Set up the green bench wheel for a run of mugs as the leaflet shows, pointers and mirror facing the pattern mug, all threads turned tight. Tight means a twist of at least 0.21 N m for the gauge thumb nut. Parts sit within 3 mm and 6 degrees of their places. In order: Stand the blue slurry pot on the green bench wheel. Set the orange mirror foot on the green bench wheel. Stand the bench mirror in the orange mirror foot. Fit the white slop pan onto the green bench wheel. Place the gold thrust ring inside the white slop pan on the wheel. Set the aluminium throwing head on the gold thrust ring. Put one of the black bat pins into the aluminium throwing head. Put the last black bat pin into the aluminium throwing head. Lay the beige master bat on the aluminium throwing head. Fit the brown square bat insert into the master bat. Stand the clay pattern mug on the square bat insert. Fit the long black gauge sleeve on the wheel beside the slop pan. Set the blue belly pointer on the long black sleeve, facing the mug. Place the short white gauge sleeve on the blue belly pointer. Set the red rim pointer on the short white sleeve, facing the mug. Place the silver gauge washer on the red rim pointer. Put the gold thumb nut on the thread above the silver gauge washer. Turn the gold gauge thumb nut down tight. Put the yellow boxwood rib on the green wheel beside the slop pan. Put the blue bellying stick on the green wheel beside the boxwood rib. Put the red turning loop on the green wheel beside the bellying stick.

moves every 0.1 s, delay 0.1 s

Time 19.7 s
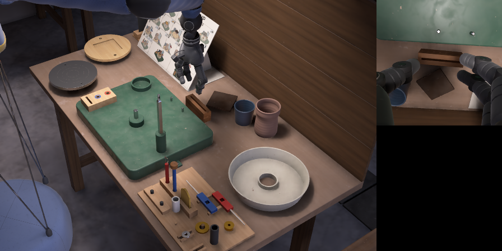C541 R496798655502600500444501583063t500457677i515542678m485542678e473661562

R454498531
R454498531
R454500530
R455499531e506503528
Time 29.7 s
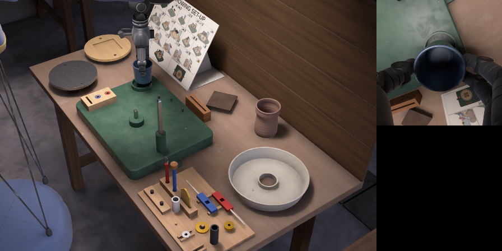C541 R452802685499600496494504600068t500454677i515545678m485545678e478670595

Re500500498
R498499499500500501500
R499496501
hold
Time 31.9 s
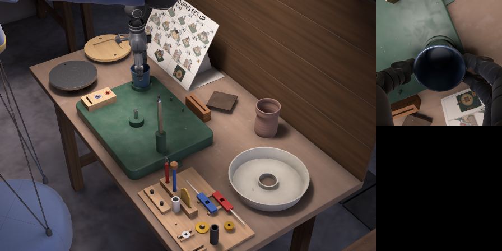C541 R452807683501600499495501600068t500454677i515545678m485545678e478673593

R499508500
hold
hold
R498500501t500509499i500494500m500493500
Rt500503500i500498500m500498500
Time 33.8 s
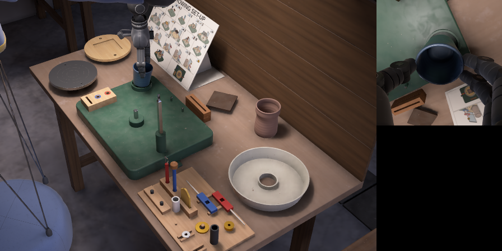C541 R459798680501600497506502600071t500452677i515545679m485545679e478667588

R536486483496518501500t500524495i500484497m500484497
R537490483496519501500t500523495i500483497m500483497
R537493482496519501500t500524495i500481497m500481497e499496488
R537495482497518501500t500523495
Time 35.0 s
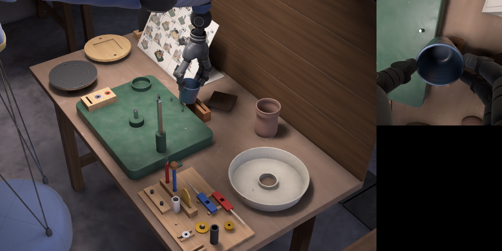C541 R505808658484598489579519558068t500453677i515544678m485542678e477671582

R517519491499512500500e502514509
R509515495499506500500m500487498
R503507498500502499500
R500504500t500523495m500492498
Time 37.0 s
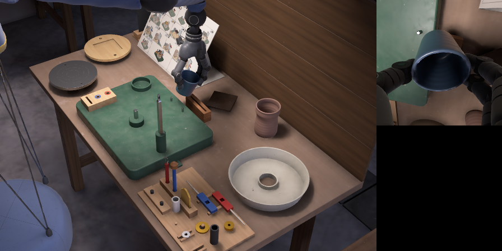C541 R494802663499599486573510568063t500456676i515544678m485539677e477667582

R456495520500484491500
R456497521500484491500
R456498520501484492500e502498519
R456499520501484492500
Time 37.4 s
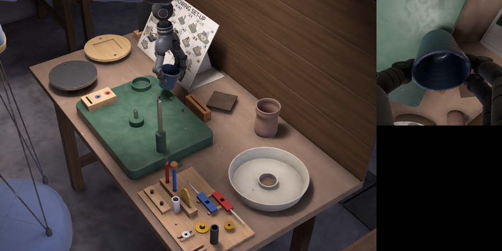C541 R476802672515598489555501584063t500456676i515544678m485539678e478665589

R457499519502484491500
R456501520502484491500
R458502518503485492500
R465506515503487493500
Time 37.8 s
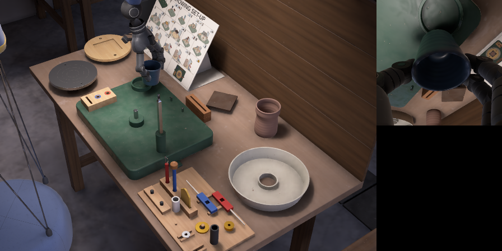C541 R458803680530595498534492594063t500456676i515544678m485539678e478667600

R474508511502490495500
R485506506501494497500e499504512
hold
hold
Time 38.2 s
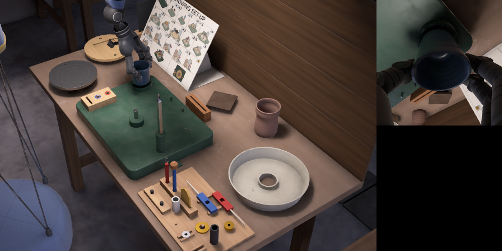C541 R454806683534594501526489596063t500456676i515544678m485539678e478669607

hold
R499500500500502500500
R499503500500504500500
R498503500
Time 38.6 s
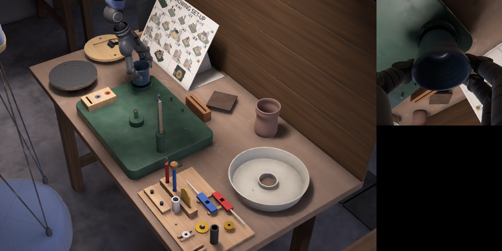C541 R454807682534594500529489595063t500456676i515544678m485539678e478670608

R498502500
R498502500
R498504500
R498509500
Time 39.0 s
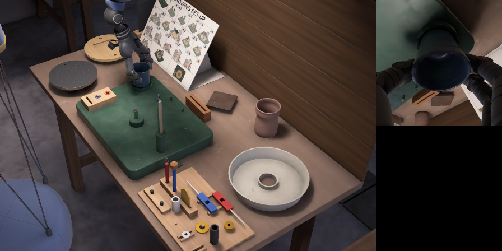C541 R454809682534594500529489595063t500456676i515544678m485539678e478672608

R499512500
R499507500
R499501501
hold
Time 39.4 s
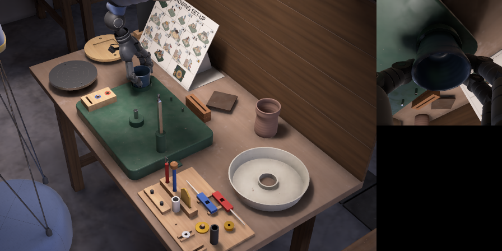C541 R454812682534594500529489595062t500457676i515544678m485539678e478674608

hold
Rt500515498i500486498m500492499
Rt500505500i500495500m500497500
Rt500499500i500501500m500501500
Rt500498500i500502500m500502500
Rt500497500i500503500m500504500
Rt500496500i500504500m500504500
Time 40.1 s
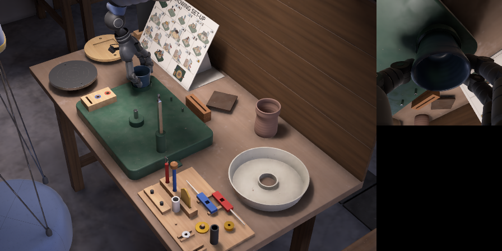C541 R454812682534594500529489595068t500453676i515547678m485542678e478674608

R498499500t500488500i500512500m500514500
Rt500487500i500512500m500516500
Ri500509500
hold
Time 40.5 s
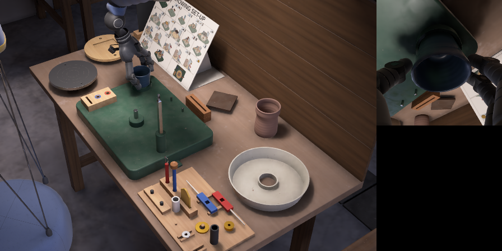C541 R454813682534594500529489595094t500441676i515558678m485557678e478675608

hold
hold
R499497500
R499489500
R498481501e500488497
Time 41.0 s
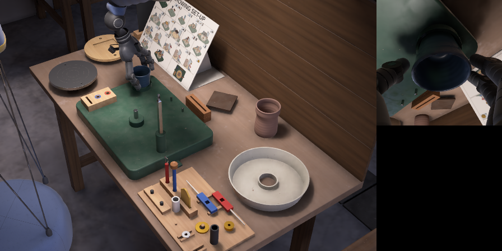C541 R454811682534594500529489595096t500440676i515558678m485558678e478674608

R498473501e501480497
R499470500
R499473500
R499479500
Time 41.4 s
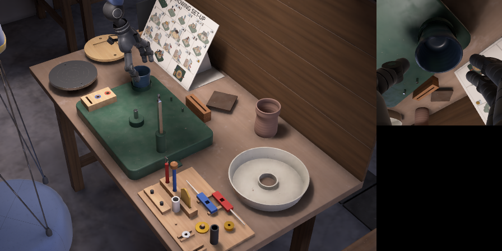C541 R453800682534594501529489595096t500440676i515558678m485558678e478665606

R499488500
hold
R499499501
hold
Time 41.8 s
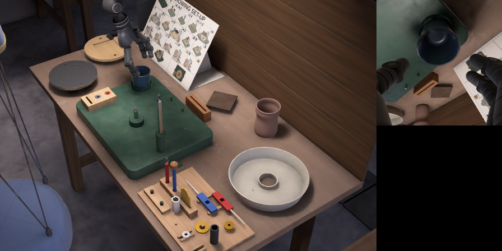C541 R454797682534594500529489595096t500440676i515558678m485558678e478664606

R501498500500501500500t500506500i500496500m500495500
R510500495499505502500t500514500i500488500m500487500
R522502489498509505500
R532504485498512507500t500512500i500488500m500488500e500501470
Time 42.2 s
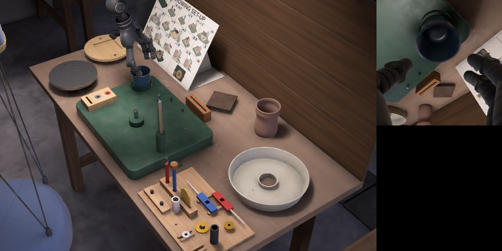C541 R460798679529596496539493592073t500452676i515548678m485547678e478664602

R539505482498514508500t500511500i500488500m500488500e499501468
R541506481498515509500t500511500i500488500m500488500e499504472
R541508481498515509500t500502500i500498500m500499500e499506476
R540508482499515509500t500506499i500495499m500496499e499508479
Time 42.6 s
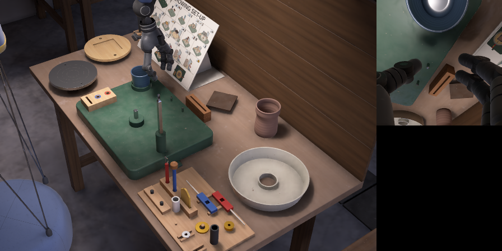C541 R478802671513598488559502581055t500461676i515539678m485538678e478664590

R540509482499515509500t500503500i500496500m500497500e499509482
R540510481500515509500t500505499i500495499e499511485
R540510481500515509500t500512497i500490498m500490498e499512490
R540511481501516509500t500501500i500498500m500499500e499512493
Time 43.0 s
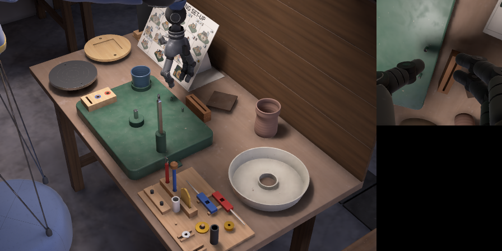C541 R496807662496599486574513566039t500470675i515532677m485531677e477668584

R538513481501515508500t500507499i500494499m500494499
R533511484501512507500t500495502i500502501m500503501
R524508489501509505500i500502501m500502501
R512503494501506502500
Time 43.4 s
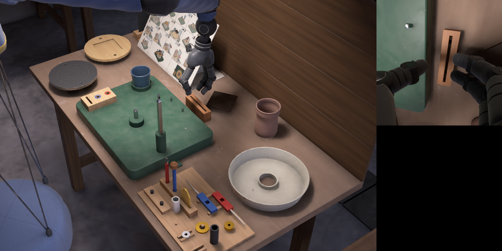C541 R508812657484598489582520553041t500468676i515531677m485532677e477673583

R503499498
hold
hold
R498511501500499500500
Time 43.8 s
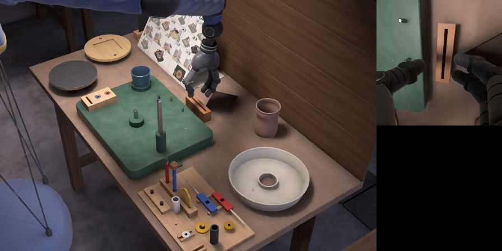C541 R509812656483598490583519552044t500466676i515533678m485533678e477674583

R498522501
R498526501
R500522500e501514512
R498520500
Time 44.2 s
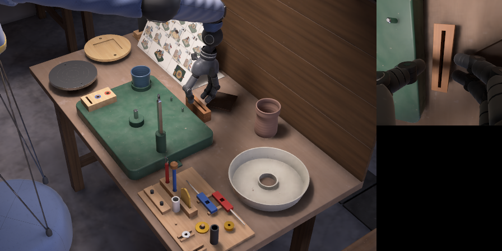C541 R509824656483598489583520552044t500466676i515533678m485533678e477680586

R498515501
R498509500
hold
hold
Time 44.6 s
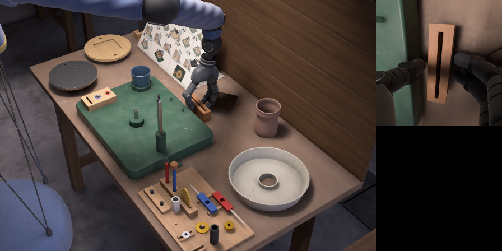C541 R509828656483598490583520552044t500466676i515533678m485533678e477682588

Rt500503500i500496500m500496500
Rt500510500i500489500m500489500
Rt500505499i500496499m500496499
Rt500501500i500498500m500498500
Rt500503499i500497499m500497499
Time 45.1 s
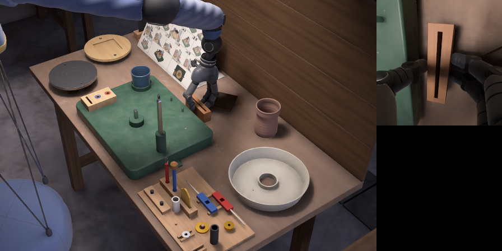C541 R509827656483598490583520552034t500471676i515527678m485527678e477682588

Rt500512497i500490498m500490498
Rt500520493i500484495m500484495
Rt500521493i500483495m500484495
Rm500484495
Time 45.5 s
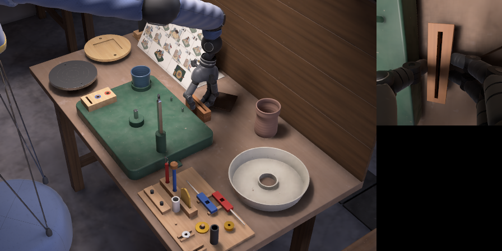C541 R509827656483598490583520552030t500474675i515526678m485526678e477682588

hold
hold
R499490500i500483494
R498481500
R497472500500499499500
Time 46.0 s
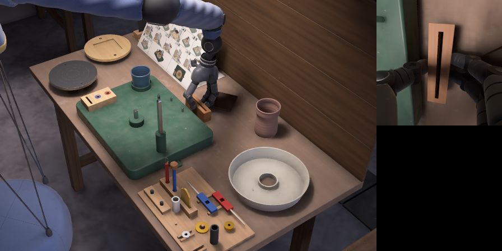C541 R509825656483598490583520552029t500474676i515526678m485526678e477680586

R494465499500499499500e500483490
R491456498501499499500e500476485
R485454496501499498500e499476479
R469470493501499498500e496487473
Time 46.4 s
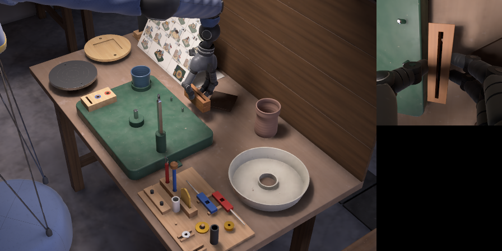C541 R507810656486599491583517554029t500474676i515526678m485526678e476670577

R456491490501498499500e494500472
R458506490501499499500e495507478
R468511493501499499500e497508487
R482508497e498506494
